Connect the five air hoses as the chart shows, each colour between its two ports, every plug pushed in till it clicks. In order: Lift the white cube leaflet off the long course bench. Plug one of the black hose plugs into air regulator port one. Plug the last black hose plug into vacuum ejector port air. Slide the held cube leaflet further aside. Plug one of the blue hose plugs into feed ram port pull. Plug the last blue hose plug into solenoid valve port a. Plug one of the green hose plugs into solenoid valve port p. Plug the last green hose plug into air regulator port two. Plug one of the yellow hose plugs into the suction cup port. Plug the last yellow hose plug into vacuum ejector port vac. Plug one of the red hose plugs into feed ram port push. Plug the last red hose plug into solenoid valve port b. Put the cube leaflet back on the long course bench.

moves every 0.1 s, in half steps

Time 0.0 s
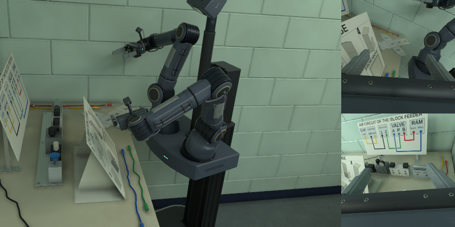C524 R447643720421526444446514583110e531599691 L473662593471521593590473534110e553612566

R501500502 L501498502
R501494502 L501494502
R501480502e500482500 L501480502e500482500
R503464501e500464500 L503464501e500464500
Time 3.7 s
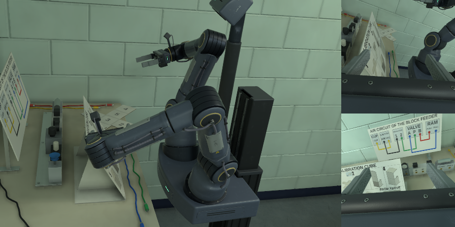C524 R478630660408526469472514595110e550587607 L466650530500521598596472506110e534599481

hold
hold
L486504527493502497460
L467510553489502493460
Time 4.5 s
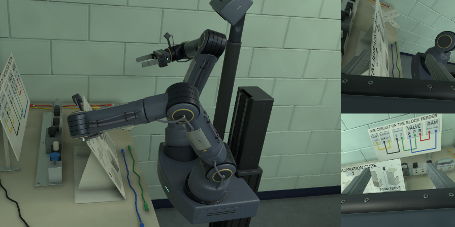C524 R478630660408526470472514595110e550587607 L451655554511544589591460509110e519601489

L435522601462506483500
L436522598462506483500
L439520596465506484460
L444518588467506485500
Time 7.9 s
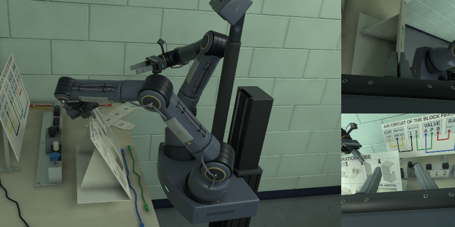C524 R473636644414524455457513589059e554588607 L444662574526571565585451520003e502605513

R474538399503462498500 L549488381499496498500
R469542388507452496500e493492546 L551490380499494498500
R468546379509446495500 L553492379501494497500
R470548378506442494500 L551492380501496497500
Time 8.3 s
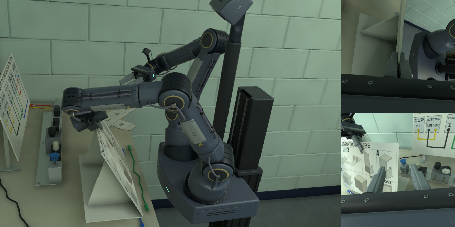C524 R466646620435529430430511570048e553586617 L454660548523571567584450524003e516599500

R471548379504440495500 L553492379499494498500
R470546382501442497500 L553490383500492500500
R471542384496446498500 L554486385500488500500
R470542385490450499500 L553484383499476498500
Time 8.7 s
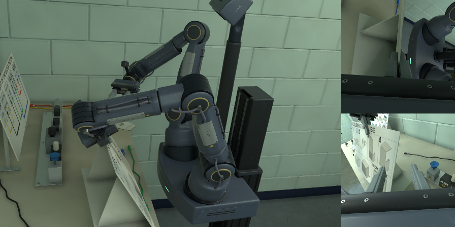C524 R459656594472531409407513533048e534586641 L466658522518571568582451529003e530595492

R469540388484456500500 L551482387499466498500
R469536395477466497500 L542482400499462498500
R468532402474476495500 L536484410499458498500
R461536402472484496500e342588529 L535486415501456497500
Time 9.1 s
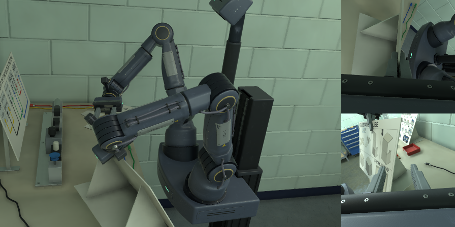C524 R452664570499516401402518504048e498597655 L475655499498571570570450552003e545592489

R457538402475492497500 L533486424500456500500
R450546399486498504500 L532486426500456500500
R446554397498502513500 L536486424499456498500
R442558397515508524500 L541488421501458497500
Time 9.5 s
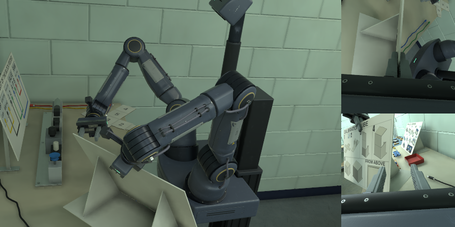C524 R441674547503505400401514497048e470616652 L482652482474571566548450572003e556590491

R439564399527512533500 L546488418502458499500
R437568400537514538500 L559488412500456500500
R433570405542516542500 L571488412499454498500
R432570408544516541500 L588488421499456498500
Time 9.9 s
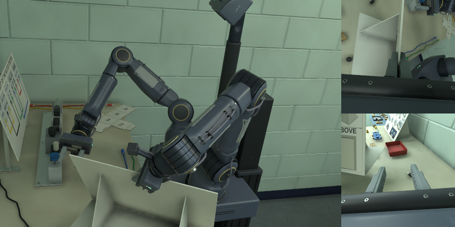C524 R428689525490528405401486506048e460622636 L494650463454571553521450584003e564588495

R433568414546518537500 L600490430500458500500
R443562429548518529500e488510392 L609490441502460499500
R452558440547516520500e499504391 L611492448502462499500
R462544457540512511500 L594494462500470500500
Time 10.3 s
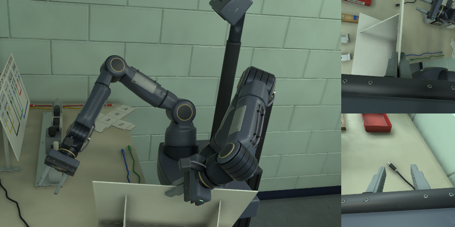C524 R416703507472555421408463507048e456626614 L517649449440571537494450586003e572587501

R471536476533508504500 L570494476500478500500
R473534483531506497500 L559494485501482497500
R481532481532502487500 L553496487502484499500
R489534481531498478500 L544498487500488500500
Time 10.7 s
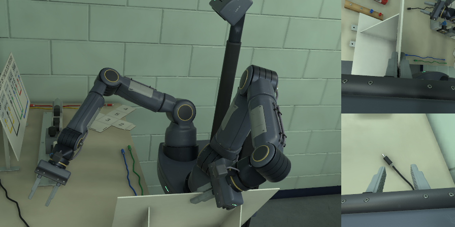C524 R411710502471573438407464501048e451639608 L531648444435571527480450584003e573587504

R496532486524492471500 L526496493500494500500
R502524492515488467500
R504518495507488470500
R504514495500488474500
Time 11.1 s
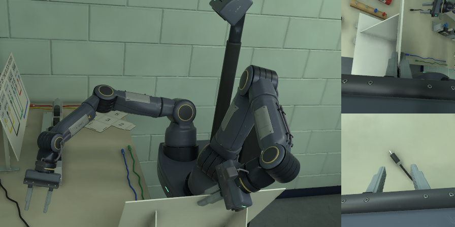C524 R411717499494585447401487490048e449654599 L534648442435572525478450584003e573587504

R503510493495490477500
R503508493496492482500
R502504496496494490500
hold
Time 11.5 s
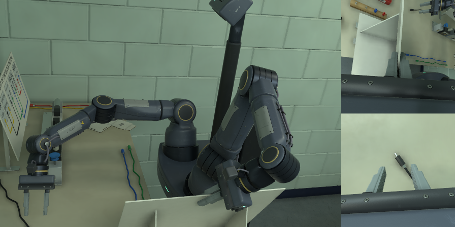C524 R411719497509583445401500483048e449662594 L534648442435572525478450584003e573587504

hold
R500498504 L502498503501498502500
hold
L502496503
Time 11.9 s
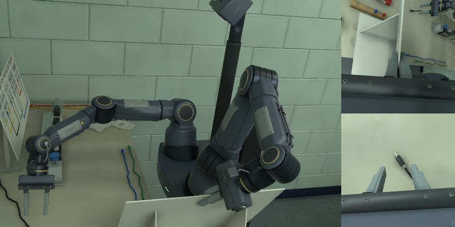C524 R411719497509583445401500483048e449662594 L534648442434571525478450584003e573587504

hold
hold
R502496503 L501496506
R503496505 L500496507
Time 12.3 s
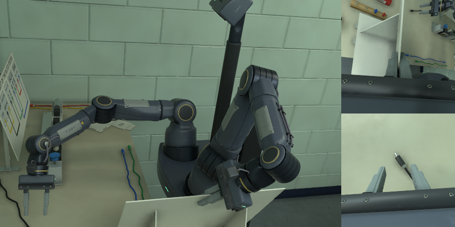C524 R411718497509583445401500483048e449662594 L534648443434571525478450584003e574587504

L501496506
hold
hold
R500516488500498500496
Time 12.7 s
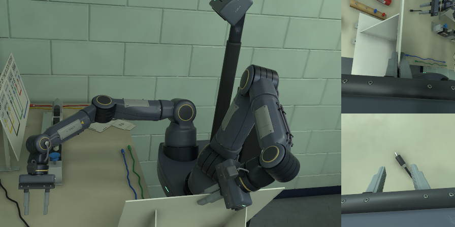C524 R411718497509583445401500483048e449661595 L534648443434571525478450584003e574587505

R502538476500496500500
R503552470500494500500
R502554473500494500500
R504544479
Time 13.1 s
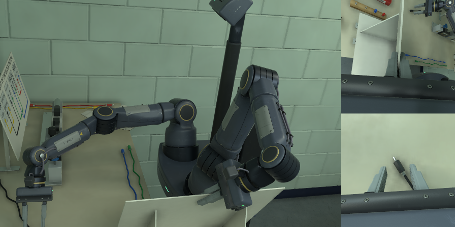C524 R411729491512583446402501479044e453670584 L534648443434571525477450584003e574587505

R503530489
R503514498
R501504502
R501504502500500500460
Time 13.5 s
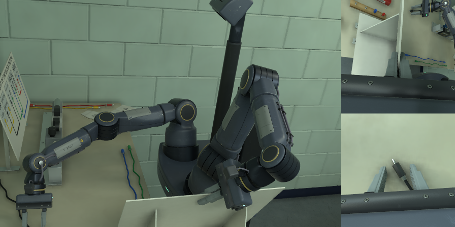C524 R411732490512583445402500479044e455673580 L534648443434571525478450584003e574587505

R501504502500500500460
R501504502500500500460
hold
R504504502500500500465
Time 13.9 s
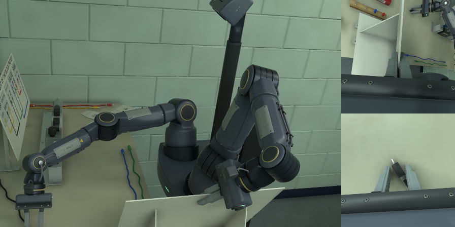C524 R411732490512583445402500479021e455673580 L534648443434571525478450584003e574587505

hold
hold
hold
R504504502
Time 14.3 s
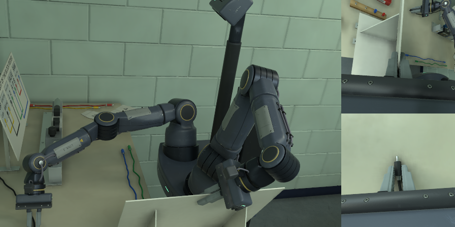C524 R411732490511583445402500479014e455673581 L534648443434571525478450584003e574587505

hold
hold
R515474498
R530444491
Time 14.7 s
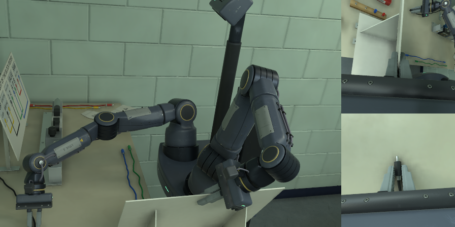C524 R412731489512583445402500479014e455672582 L534648443434571525477450584003e574587505

R544412487501506502500
R560398482503512501500
R571392478503520501500
R580394474503526501500e514398508
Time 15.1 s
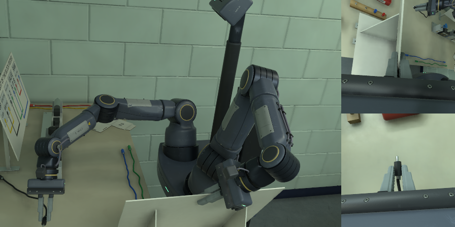C524 R424710485506584446401499488014e453654588 L534648443434571525478450584003e574587505

R581396479504528500500e529394498
R579394484503532498500
R570392499503536498500
R566384516506540499500
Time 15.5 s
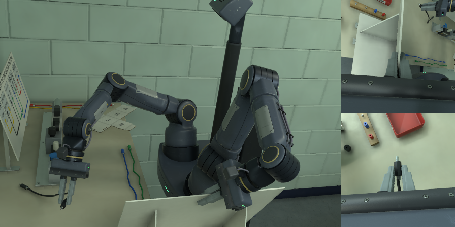C524 R441688481493585448401500512014e460631588 L534648443434571525478450584003e574587505

R556380531508548498500
R549380543508558498500
R541384552507564496500
R535386561507568496500
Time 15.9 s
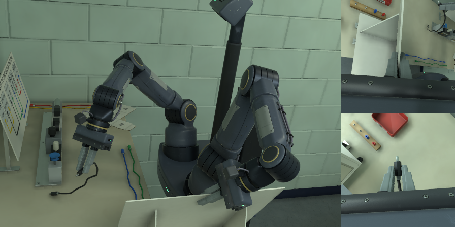C524 R452662489475588459414500552014e475610592 L534648443434571525478450584003e574587505

R530388573505568497500
R527394587504566495500
R515422608502556496500
R499456625502546499500
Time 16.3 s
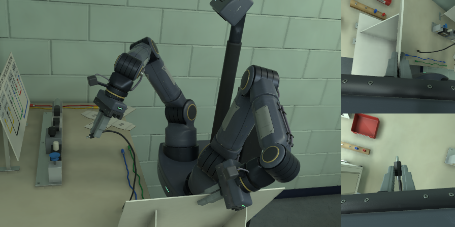C524 R457641508462589476447500585014e487598600 L534648443434571525478450584003e574587505

R480504629501540502500
R466540624500538504500
R459564617500536507500
R456574609498534508500
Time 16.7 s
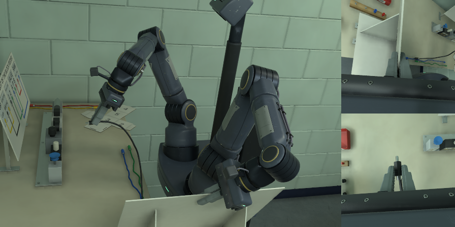C524 R450647534453588488474499597014e492592618 L534648443434571525478450584003e574587505

R455578607497534511500
R453578608498532513500
R457576606499528514500
R458578608499528514500
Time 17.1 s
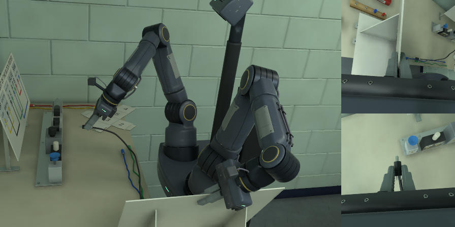C524 R440664557444583499498500600014e496591628 L534648443434571525478450584003e574587505

R457578606499524514500
R457576606501522513500
R460578607503518512500
R463578605502514511500
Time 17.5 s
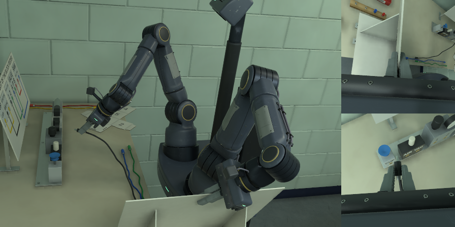C524 R430682580436576509514500599014e495591632 L534648443434571525478450584003e574587505

R468578609501508506500
R472574608
R478576610499490498500
R486574604499474494500
